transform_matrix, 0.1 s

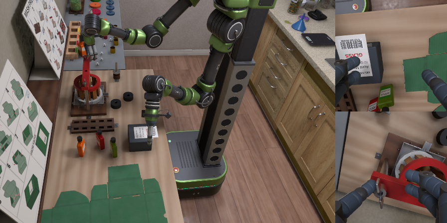R 675 -103 227, 0 0 -100, -42 91 0, 40, tips 0 -29 145, 12 28 146, -12 27 146. L 406 435 177, 0 0 -100, 18 98 0, 90, tips 0 54 146, 12 -53 147, -12 -52 146. Base. Camera 555 1306 1170, -17 -70 -69, -98 16 9
right matrix: -0.909 -0.417 0.003 0.675 -0.417 0.909 0.004 -0.103 -0.004 0.002 -1.000 0.227; gripper: 0.040; thumb: 0.000 -0.029 0.145; index: 0.012 0.028 0.146; middle: -0.012 0.027 0.146
left matrix: -0.984 0.177 0.002 0.406 0.177 0.984 -0.001 0.435 -0.002 0.000 -1.000 0.177; gripper: 0.090; thumb: 0.000 0.054 0.146; index: 0.012 -0.053 0.147; middle: -0.012 -0.052 0.146
base: 0.000 0.000 0.000

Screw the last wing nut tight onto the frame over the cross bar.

right matrix: -0.908 -0.418 0.004 0.666 -0.418 0.908 -0.002 -0.081 -0.002 -0.004 -1.000 0.227; middle: -0.012 0.028 0.146
left matrix: -0.984 0.177 0.002 0.406 0.177 0.984 0.000 0.435 -0.002 0.000 -1.000 0.177; index: 0.012 -0.052 0.147; middle: -0.012 -0.053 0.146
